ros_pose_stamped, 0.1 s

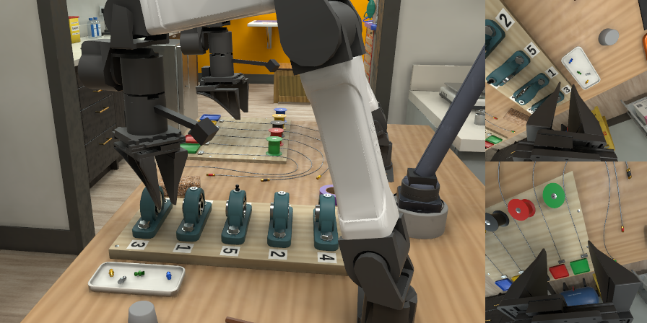R 397 -294 107, -6 1 -100, 0 100 1, 75. L 369 247 113, -1 1 -100, 65 76 0, 20. Camera 117 795 386, 23 -91 -34, -97 -25 0
right_pose: {position: {x: 0.3969, y: -0.2939, z: 0.1069}, orientation: {x: 0.000, y: -1.000, z: -0.004, w: 0.028}}
right_gripper: {position: 0.0750}
left_pose: {position: {x: 0.3688, y: 0.2470, z: 0.1132}, orientation: {x: -0.346, y: -0.938, z: -0.003, w: 0.008}}
left_gripper: {position: 0.0204}

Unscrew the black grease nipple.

left_pose: {position: {x: 0.3562, y: 0.2216, z: 0.1168}, orientation: {x: -0.522, y: -0.853, z: -0.004, w: 0.002}}
